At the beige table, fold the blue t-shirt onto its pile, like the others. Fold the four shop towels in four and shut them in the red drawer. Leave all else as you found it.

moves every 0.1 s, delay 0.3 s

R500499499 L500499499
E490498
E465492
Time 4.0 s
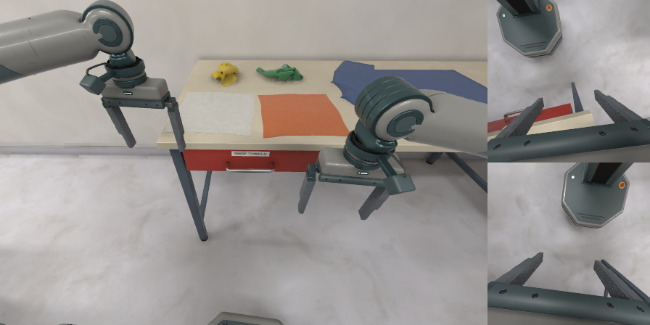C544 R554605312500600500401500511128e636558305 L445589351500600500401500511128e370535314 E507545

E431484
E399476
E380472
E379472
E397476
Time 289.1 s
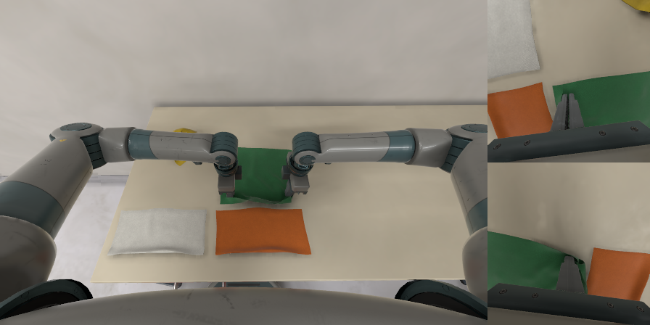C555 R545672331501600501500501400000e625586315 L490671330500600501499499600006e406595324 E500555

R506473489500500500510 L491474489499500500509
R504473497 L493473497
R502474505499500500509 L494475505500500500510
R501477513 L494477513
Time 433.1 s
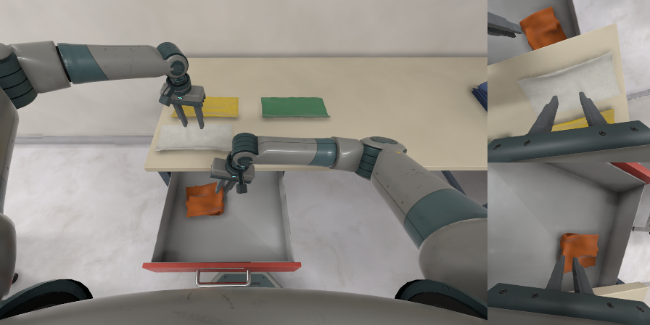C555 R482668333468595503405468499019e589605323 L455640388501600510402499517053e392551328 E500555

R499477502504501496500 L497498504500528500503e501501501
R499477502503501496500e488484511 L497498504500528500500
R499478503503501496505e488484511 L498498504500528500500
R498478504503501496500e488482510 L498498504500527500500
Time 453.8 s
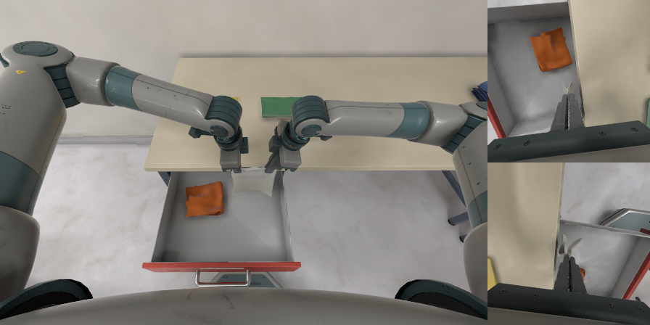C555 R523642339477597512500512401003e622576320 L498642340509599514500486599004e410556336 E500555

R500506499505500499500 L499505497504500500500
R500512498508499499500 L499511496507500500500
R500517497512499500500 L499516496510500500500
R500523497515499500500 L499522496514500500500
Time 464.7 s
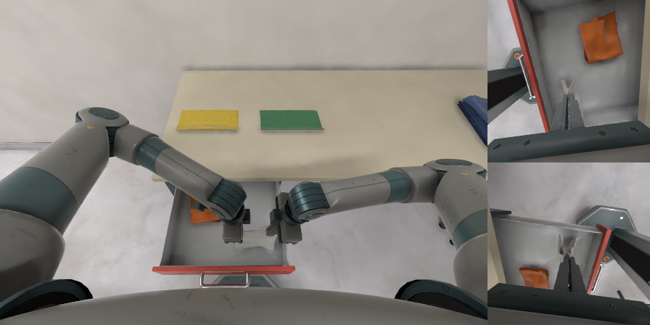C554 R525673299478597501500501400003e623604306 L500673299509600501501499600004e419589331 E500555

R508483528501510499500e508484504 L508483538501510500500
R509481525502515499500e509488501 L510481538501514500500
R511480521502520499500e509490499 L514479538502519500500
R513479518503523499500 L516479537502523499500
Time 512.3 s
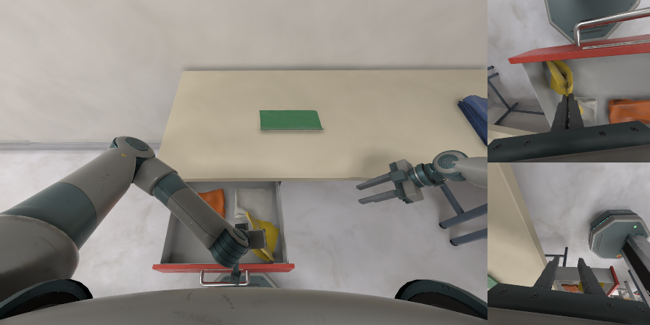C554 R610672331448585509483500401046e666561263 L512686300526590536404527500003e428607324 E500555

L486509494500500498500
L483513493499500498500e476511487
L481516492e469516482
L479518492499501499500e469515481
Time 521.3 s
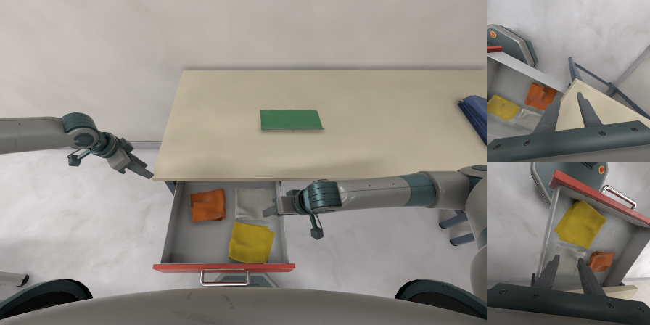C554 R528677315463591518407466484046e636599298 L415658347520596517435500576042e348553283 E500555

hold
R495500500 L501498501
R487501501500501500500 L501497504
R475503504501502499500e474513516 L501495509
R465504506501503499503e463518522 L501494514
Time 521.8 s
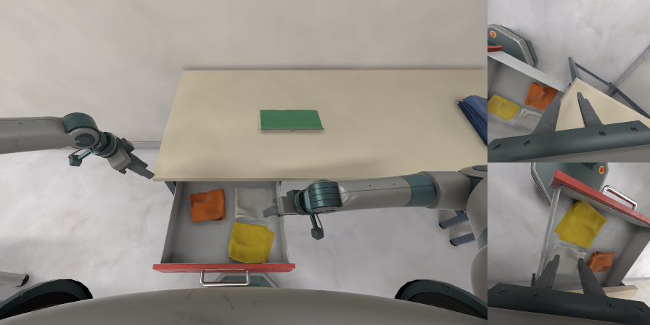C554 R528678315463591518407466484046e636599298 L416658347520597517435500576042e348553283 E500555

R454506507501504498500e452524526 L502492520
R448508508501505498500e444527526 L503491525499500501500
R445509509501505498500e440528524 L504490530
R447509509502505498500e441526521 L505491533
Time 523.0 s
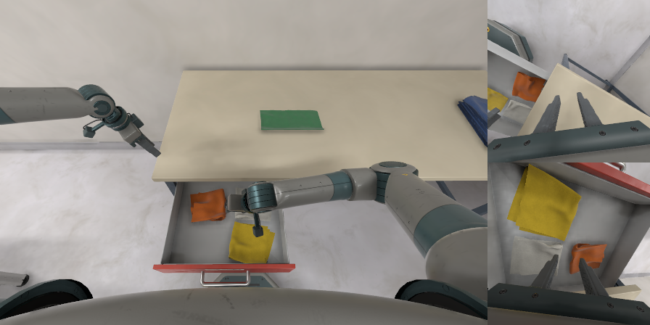C554 R494686322470593524405471493052e598616312 L418653370519597515436500576042e359550299 E500555

R483516506 L515497550
R487514505501501499500 L514497545500500502500
R492511504501501499500 L512498536e533505528
R495508502 L509497526
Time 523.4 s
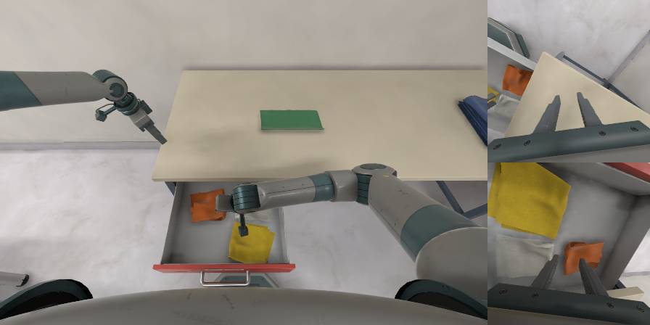C554 R486690324472593526404472495052e589620313 L422652385518597514436501576042e368551309 E500555

L506498515
R499502500
hold
L501499500500500500500
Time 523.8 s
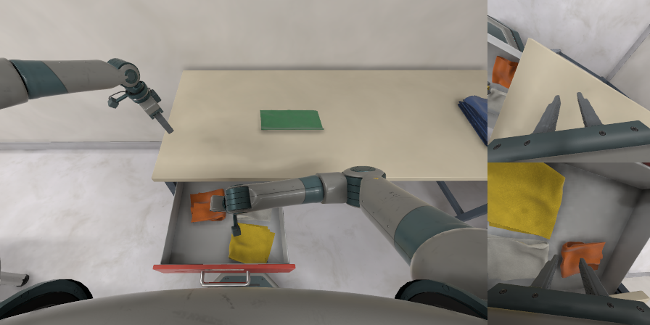C555 R482695326474593526404474496052e584622312 L425652397516598513436501577042e378553318 E500555

hold
hold
L501498499
R501500499
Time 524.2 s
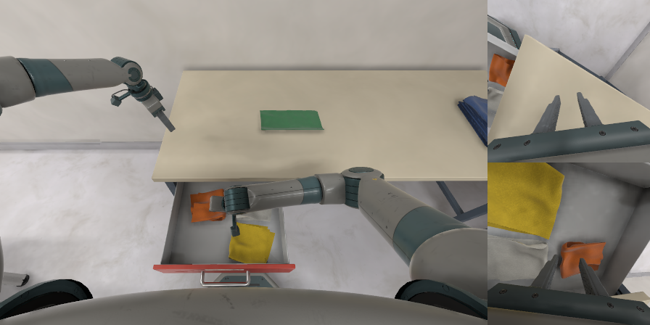C555 R482696326474593527403474496052e583622312 L426652399516598513436500576042e379553319 E500555

R501503500
R501507500
R501513501
R500519502e497505497
R500522503e496506496 L501499499
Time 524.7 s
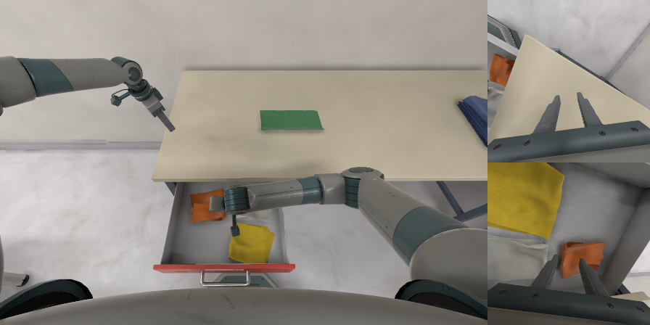C555 R481696326474593527403474496052e583622312 L426652399516598513436500577042e379554319 E500555

R499523503e495507496
R499520502e495506496
R499516502501500500493
R501510501
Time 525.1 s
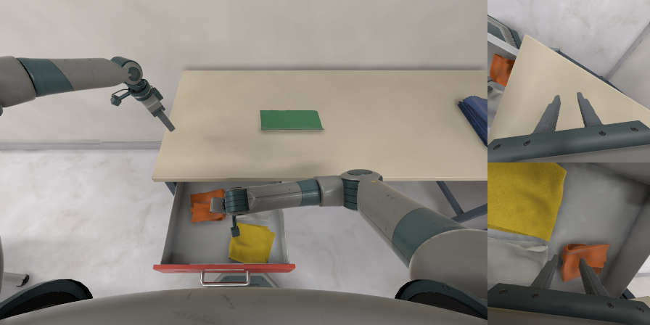C555 R481701327474593526403474496052e582624311 L426652399516598513436500577042e379553319 E500555

R504506500500500500492
R505502499
R506501499500500500492
R506500499
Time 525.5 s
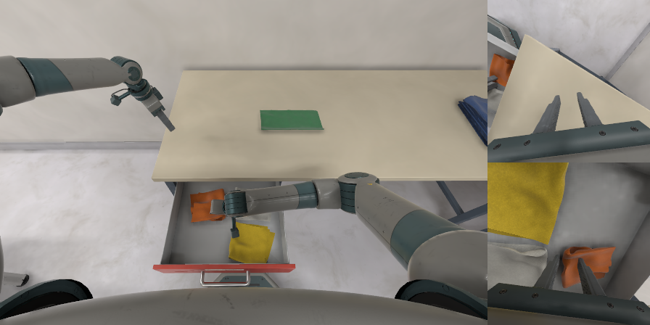C555 R481706328474593527403474496045e581625309 L426652399516598513436500577042e379553319 E500555

R506500499500500500492
R506501499
R506501499500500500493
R506501500
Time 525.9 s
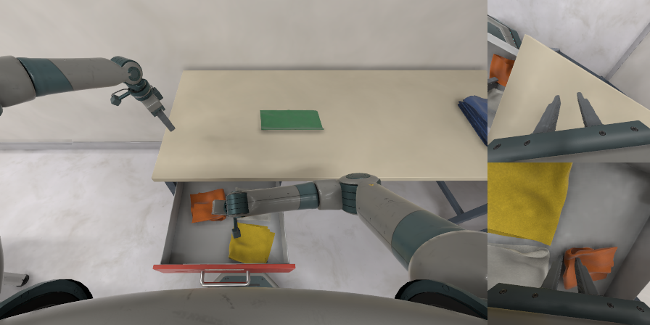C555 R482707328474593527403474496030e582626309 L426652399516598513436500577042e379553319 E500555

R507500500500500500492
R507500500
R507500499500500501495
R506500499
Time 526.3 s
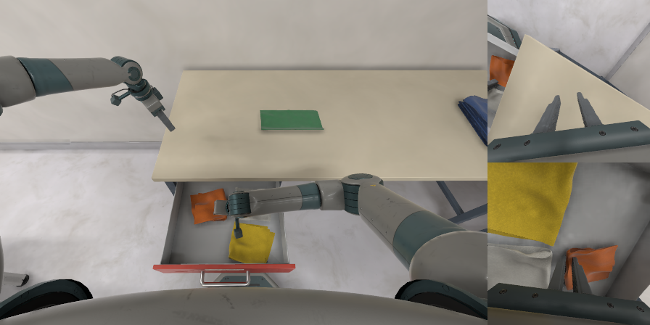C555 R484708328474593527403474496015e584626309 L426652399516598513436500577042e379553319 E500555

R506501499
hold
hold
hold
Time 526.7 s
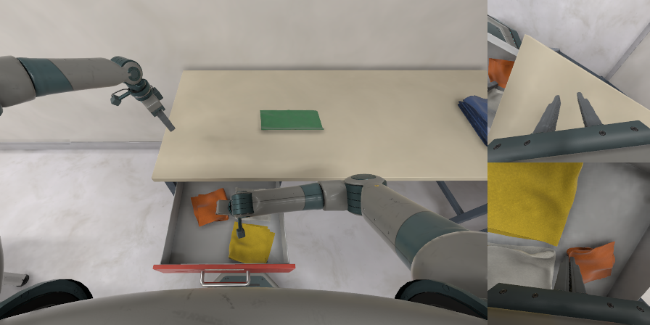C555 R486708328474593527404474496002e586625308 L426652399516598513436500577042e379553319 E500555

hold
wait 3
R500497497501501498500
R498494495
R494488492502501496500
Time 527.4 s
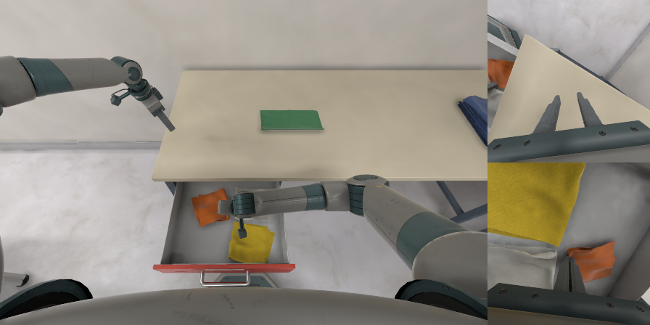C555 R486708328473593527404473496002e587625308 L426652399516598513436500577042e379554319 E500555

R491482489503501495500e483498507
R489479487503501495500
R488478487503501495500
R488478487503501495500
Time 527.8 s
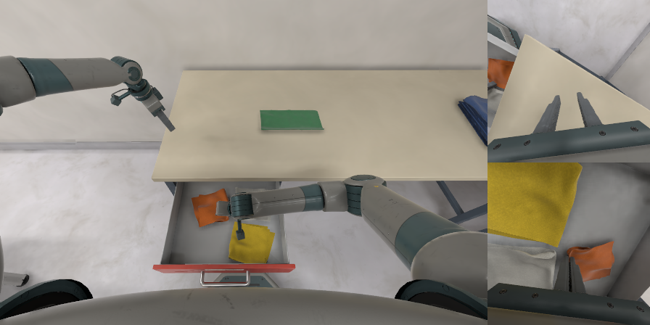C555 R486706327476593528403476497002e585626308 L426652399516598513436500577042e379553319 E500555

R487477488504501496500
R486477488504502496500
R485477488504502496500
R485478489503503497500e472499504
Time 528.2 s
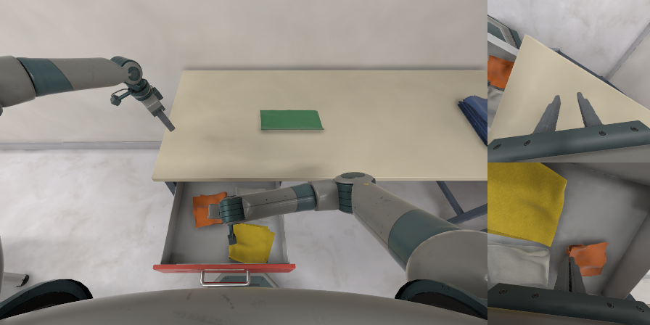C555 R482700323481593531402481497002e579626310 L426652399516598513436500577042e379553319 E500555

R485479489503503497500e472498504
R487482491503502498500
R489486493
R493490496502501499500
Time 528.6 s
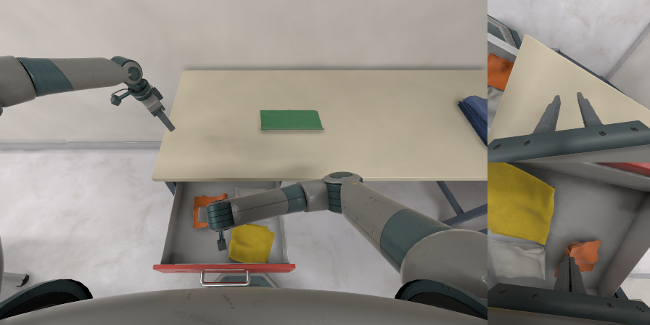C555 R477693319485593535401485498002e571626310 L426652399516598513436500577042e379553319 E500555

R497494497
hold
hold
hold
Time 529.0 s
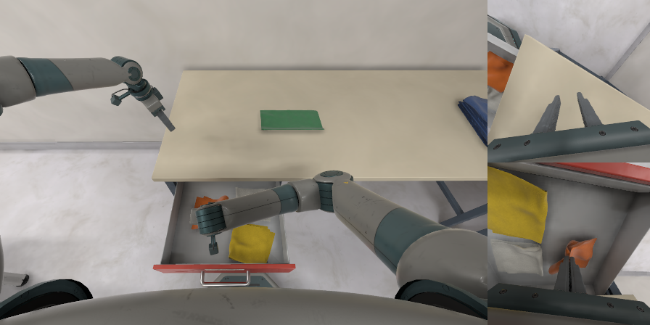C555 R474689318487592537401487500002e565626311 L426652399516598513436500577042e380553319 E500555

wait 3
R499497500
R498494500
R495489500501500499500
R493485499
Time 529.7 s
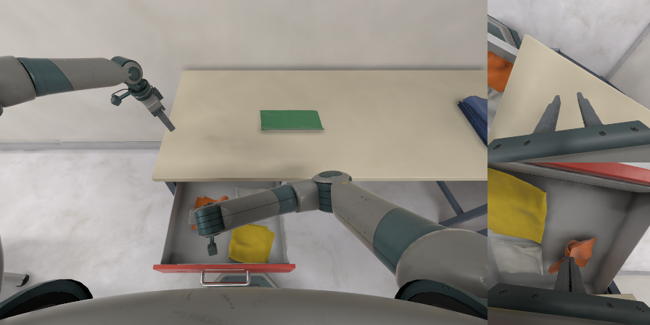C555 R474689317488592538401487500002e564626311 L426652399516598513436500577042e380553319 E500555

R490480499502500498500
R488477499502500498500
R486474499502500498500e478490508
R486473499502500498500e477489508
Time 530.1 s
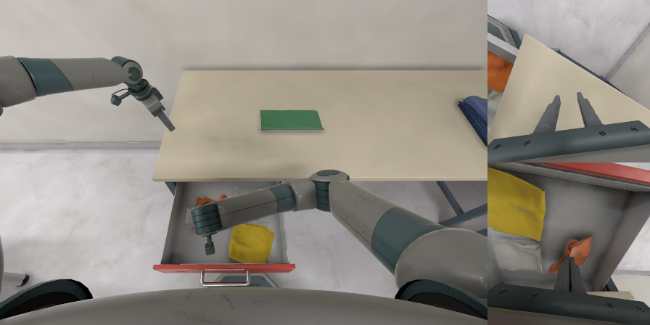C555 R472686318488592538401487500002e563625312 L426652399516598513436500577042e379553319 E500555

R486473500502500498500e477488508
R486473500502500498500e478489507
R486473500e478489506
R486473500502501499500e478489506
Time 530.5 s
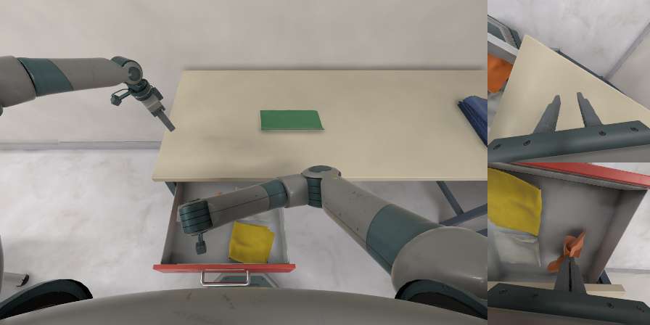C555 R468679318490591540401489500002e556623313 L426652399516598513436500577042e380553319 E500555

R487475500502501499500
R489478500
R491482500502500500500
R494487500
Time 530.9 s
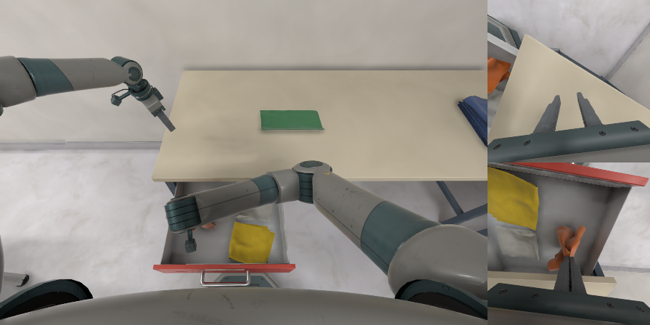C555 R463671318492590542400491500002e550620315 L426652399516598513436500577042e380553319 E500555

hold
R499495499
hold
hold
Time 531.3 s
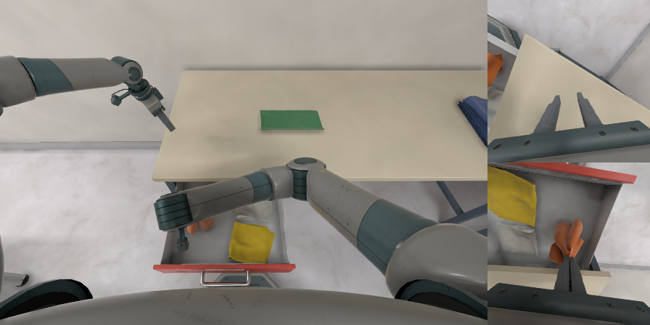C555 R460666318492590543400491500002e545618316 L426652399516598513436500577042e380553319 E500555

hold
hold
hold
hold
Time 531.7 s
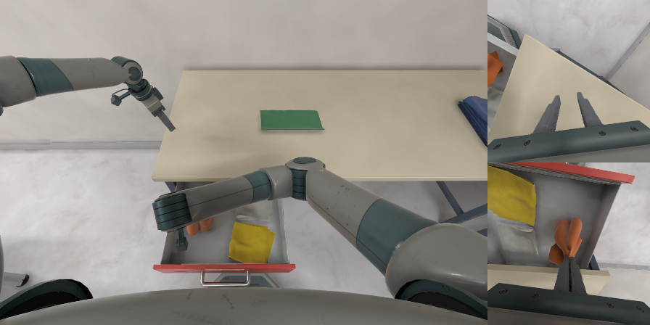C555 R460665318492590544400491500002e544617316 L426652399516598513436500577042e380553319 E500555

hold
hold
hold
hold
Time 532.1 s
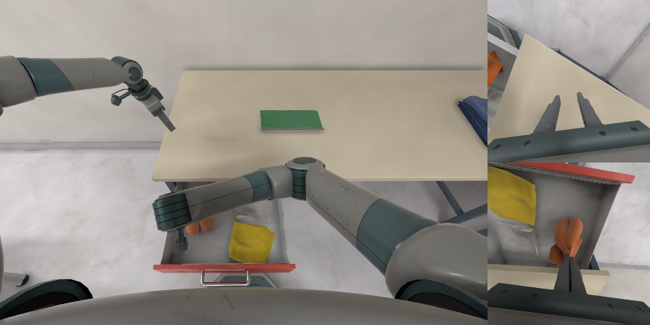C555 R460665318492590544400491500002e544617316 L426652399516598513436500577042e380553319 E500555

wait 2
R502494499 L500498499
R504488499500499500500
R507479500499497500500e505483514 L499497499501500500500
R511470500499496500500e507469524 L498496499501501500500
R514461501498494500500e510453534 L497496499502502499500
R517455501498493500500e513441539 L497496499502502498500
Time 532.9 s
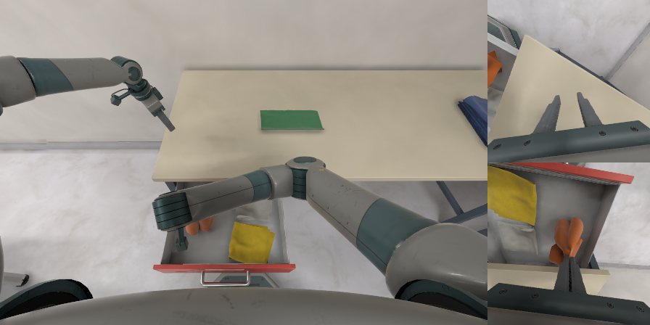C555 R461663318492590543400491499002e545617317 L426652399516598513436500577042e380553319 E500555

R520452503498491500500e516432540 L497495499502503498500
R522452503498490499500e519425539 L498495498502503497500
R524453504498490499500e523420536 L498494498503503497500
R525455505499489499500e525427528 L499495498503504496500
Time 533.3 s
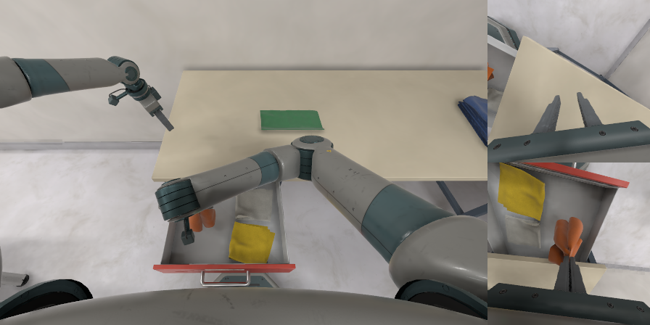C555 R464652319488590542401490493002e547606325 L425651399518597515437500578042e378553318 E500555

R525458505499489498500e530442521 L499494499503504496500
R526461506499488498500e534455514 L500495499503504496500
R527464509500487498500e539463510 L500494499504504495500
R529467512500487498500e543466507 L501494498504505495500
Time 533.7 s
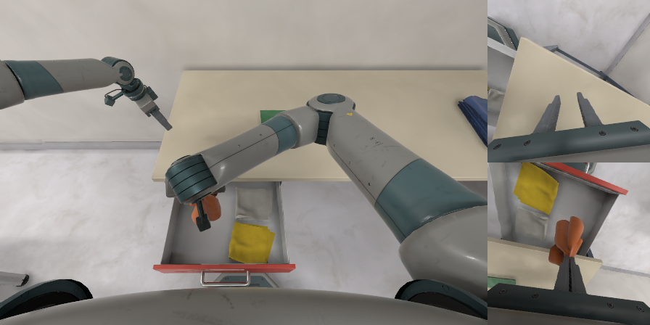C555 R471638320484591539402491482002e553583336 L424650399521596516440500580042e376554316 E500555

R531468516501486498500 L502494498504506494500
R533469519501485498500 L503494497505506493500
R535470524501483497500 L503494496505507492500
R537471528501482497500 L504494495505507491500
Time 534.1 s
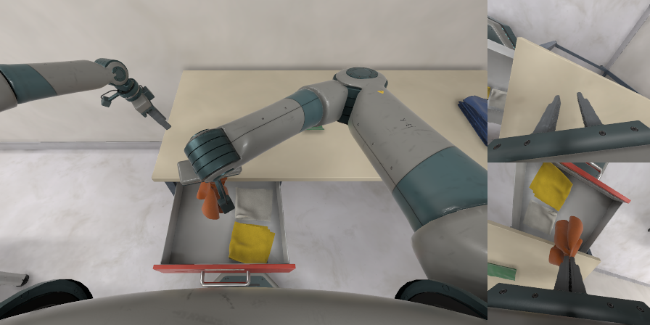C555 R479627323481591537405492469002e564570340 L424649399527594519444500583042e373555314 E500555

R537472532502482496500e562480490 L505493495506508490500
R538473534502481496500 L505494494506508490500
R537475536503481496500 L506494494506508489500
R537477537503480497500 L506494493506508489500
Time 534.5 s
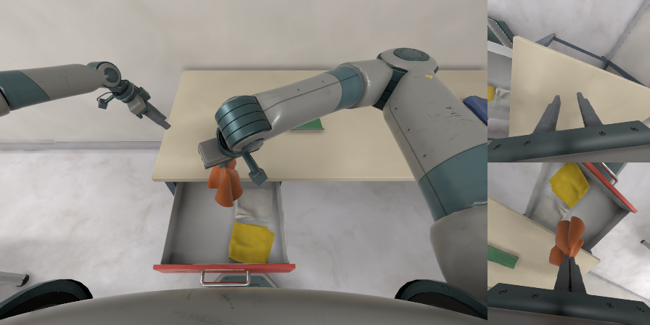C555 R489619331477591534412496453002e580560340 L424647398536591521450500586042e369557310 E500555

R535479538503480497500 L507494493506509488500
R534480538503480497500 L507494493505509488500
R530482538503480497500 L507494492505509488500
R527484537504480498500 L509494492505509488500
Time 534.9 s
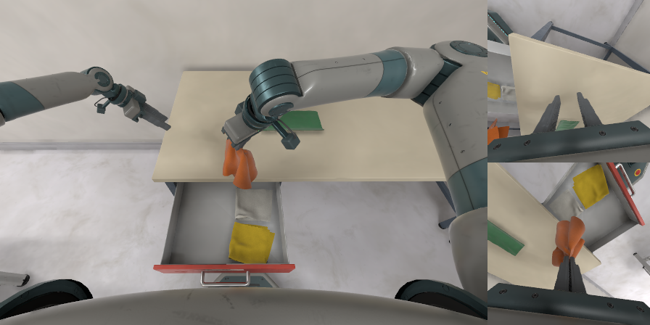C555 R500612342474592531423500436002e599555336 L426647397548585523457500590042e365562306 E500555

R524486536504480498500 L510495492504509487500
R522487535504479498500 L513495491504509487500
R520488534503479498500 L517495490504509486500
R518489535503479499500 L521495488503510486500
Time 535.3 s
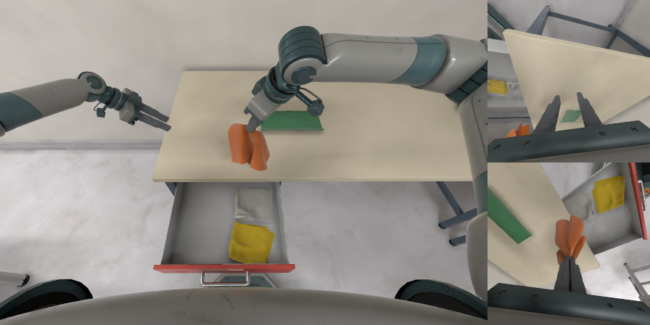C555 R509607354471591528439504421002e612551330 L428645395560577522466500594042e363567302 E500555

R517490535504479499500 L526495487503510486500
R516491535504479499500 L529495486503510485500
R515492535504478499500 L534495485503511485500e512523506
R513493535504478499500 L535496484503511484500e514524507
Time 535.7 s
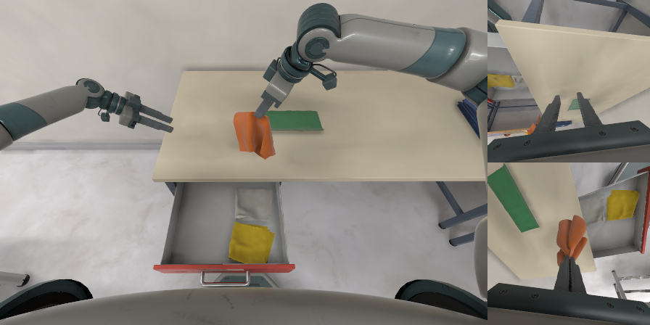C555 R514604365467591524458508410002e618550327 L433644392572567518476500597042e363574301 E500555

R511494533504479499500 L534496485502510485500e516527507
R509495529503482500500 L531496486502509486500e516529504
R506497522503485500500 L526497488501507489500e516526505
R505498516502489500500 L519497491501505492500
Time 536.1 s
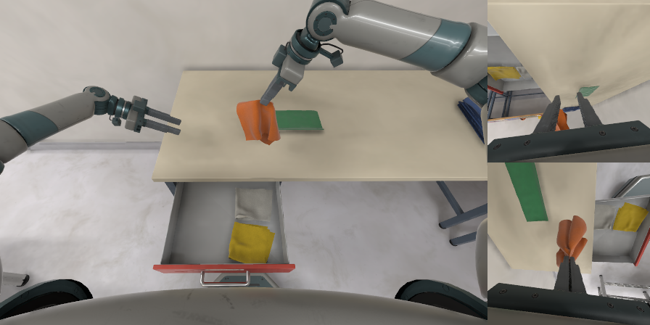C555 R519601376463591519479511403002e620550326 L442643388583554511487500599042e366580301 E500555

R503499509 L513497494501503495500
hold
R501499501
hold
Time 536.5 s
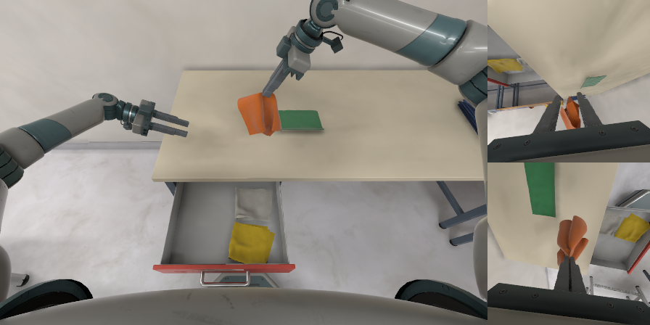C555 R520600383460591515495514401002e618551327 L450642385590544505495500600042e369587302 E500555

hold
hold
hold
hold
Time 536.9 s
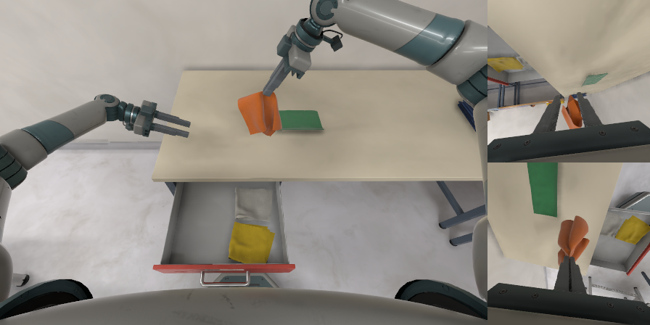C555 R521600384460591514496514401002e617551327 L451642384590543504495500600042e370588302 E500555

hold
hold
hold
hold
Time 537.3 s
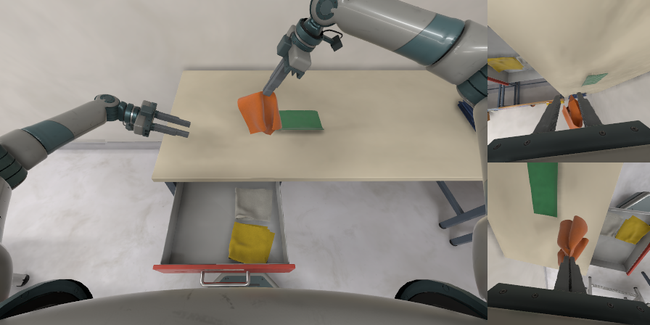C555 R521600384460591514496514401002e617551327 L451642384590543504495500600042e370588302 E500555

hold
hold
L504497499498502498500
L509495499496503495500
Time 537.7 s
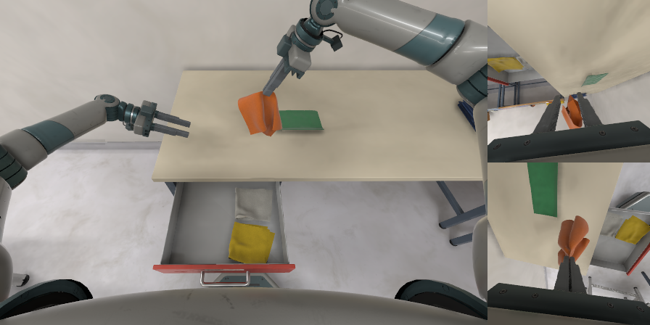C555 R521600384460591514496514401002e617551327 L451642384590543504495500600042e370588302 E500555

L517493499494505492500e525518515
L524490498491506488500e534526518
L531488498489508485500e545532521
L537486497487509483497e555534526
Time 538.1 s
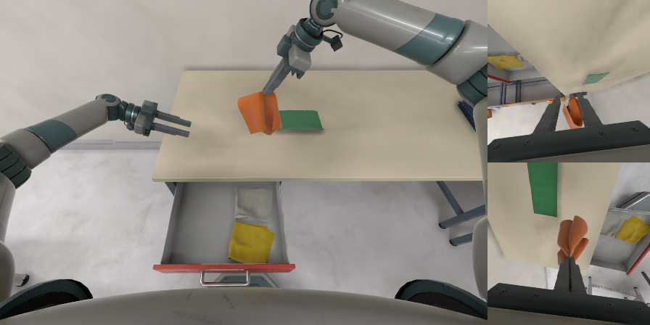C555 R521600384460591514496514401002e617551327 L452641384592540502497502600042e371589303 E500555

L541487497486510482500e564533527
L543487496486510483500e566528526
L544489495488509484500
L544489494489508486500
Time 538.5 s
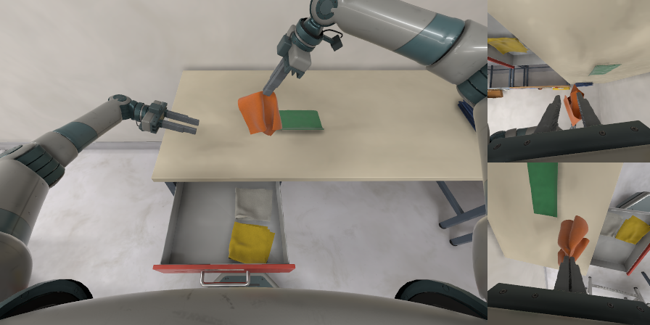C555 R521600384460591514496514401002e617551327 L461638384596525490507513599039e382597308 E500555

L544490494491506488500
L544491494493505491497
L544493494495504493500
L544494493
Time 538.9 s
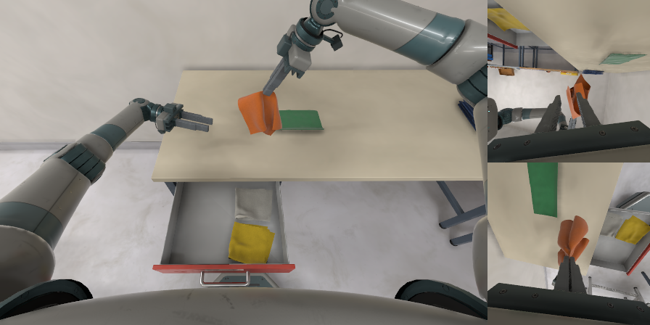C555 R520600384460591514496514401002e617551327 L474635383597507479519524595039e399604315 E500555

L545495492498501497500
L544496490
L541497489
L536498488500500500497
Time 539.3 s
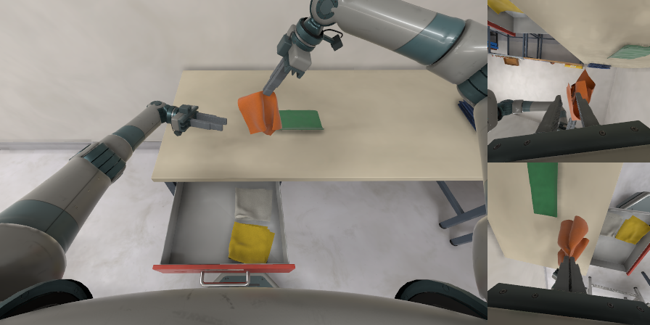C555 R520600384460591514496514401002e617551327 L487633382597499475525527593036e410607318 E500555

L528498490
L521498492
hold
L506499497
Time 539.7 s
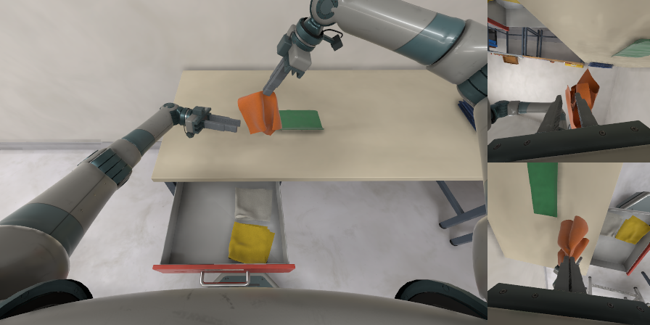C555 R520600384460591514496514401002e617551327 L499633379597498474525528593033e413611317 E500555

hold
hold
L500499498
hold
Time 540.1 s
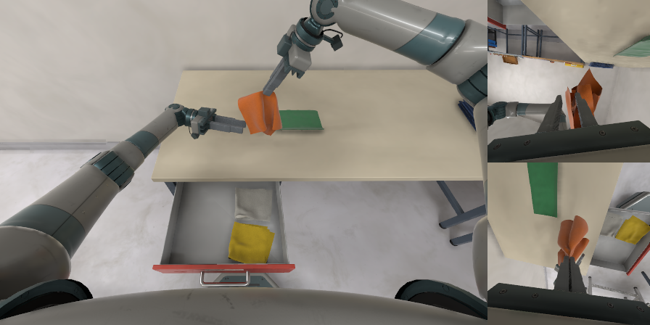C555 R520600384460591514496514401002e617551327 L503633378597498474525528593033e414613316 E500555

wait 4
L499498498
hold
hold
hold
L503499498
L508499497
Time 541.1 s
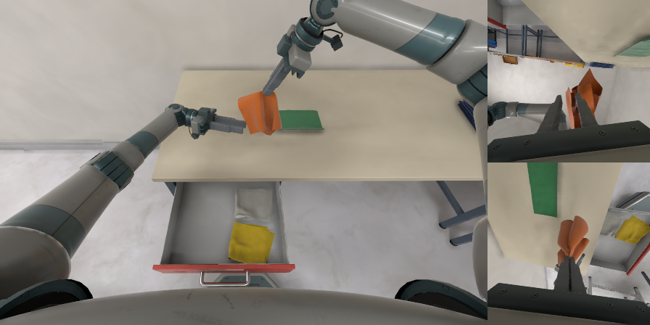C555 R520600384460591514496514401002e617551327 L503632378597498474525528593033e414613316 E500555

L515499495
L521499493
L525499492500499500500
L527498492
L523499493
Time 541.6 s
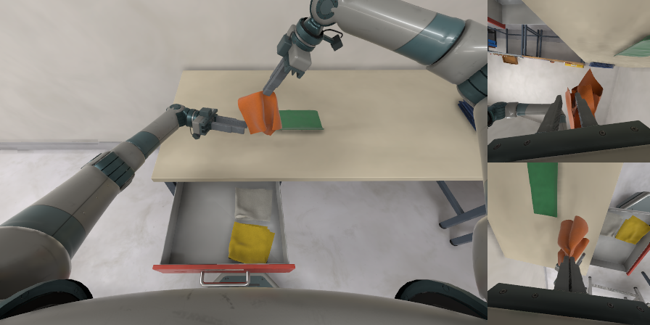C555 R520600384460591514496514401002e617551327 L505633378597498474525528593033e415614316 E500555

L518498494
L511499496
hold
hold
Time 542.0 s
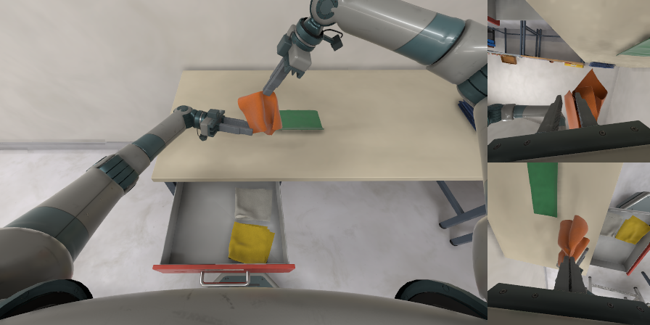C555 R520600384460591514496514401002e617551327 L513632376597498475525528593033e417616315 E500555

L501499499501500500487
L500499499
hold
hold
